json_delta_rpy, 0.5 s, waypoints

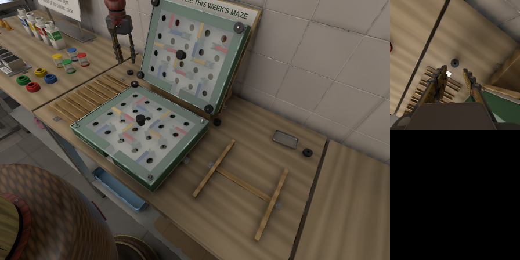R 657 497 952, -3 0 -100, 67 -74 -2, 44. Base. Camera 220 -294 1453, 51 41 -76, 67 -74 5

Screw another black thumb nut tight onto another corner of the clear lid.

{"arm": {"position": {"x": 7.5, "y": 7.7, "z": -69.1}, "rotation": {"roll": 0.6, "pitch": -0.6, "yaw": 0.7}}, "base": {"forward": -0.1, "left": 0.1, "turn_left": 0.0}}
